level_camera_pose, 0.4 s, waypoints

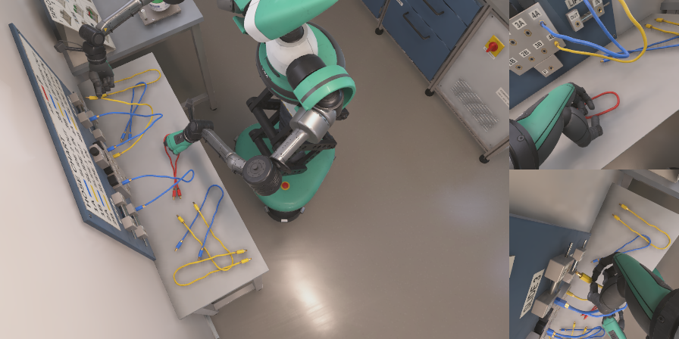R -559 1168 721, 10 52 -85, -31 83 47, 0, tips 17 39 107, 21 55 109, 7 46 62, -11 43 55, -22 42 51. L -324 1375 651, -7 97 24, 95 -1 30, 5, tips 18 -32 106, 18 -61 108, 6 -43 74, -10 -40 66, -22 -39 59. Base. Camera 2209, -2 93 36, 100 2 0
R360792430510552415469583547000t500500500i500500500m500500500r500500500l500500500 L419844413493597524595499530005t500500500i500500500m500500500r500500500l500500500 B500500500

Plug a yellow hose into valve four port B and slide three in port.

Rt501513492i500488492r501500500 L419844413493597524595499531005l501500500
